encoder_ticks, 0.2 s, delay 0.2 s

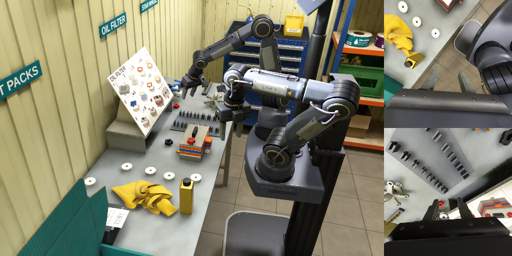R joints -44 25 -46 104 -19 43 54, 491 -244 160, 28 -18 -94, 66 75 5, 46. L joints -22 -21 -7 114 -22 92 -45, 251 269 280, 1 0 -100, -87 -49 -1, 52. Torso joints 511. Base. Camera 244 1238 918, 12 -83 -54, -99 -16 2
1547,2330,1524,3233,1829,2543,2666,46,1798,1811,1967,3347,1796,3091,1539,52,511,0,0,2048

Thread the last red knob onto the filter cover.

1714,2276,1600,3255,1832,2430,2376,46,1798,1811,1967,3347,1795,3091,1539,52,511,0,0,2048
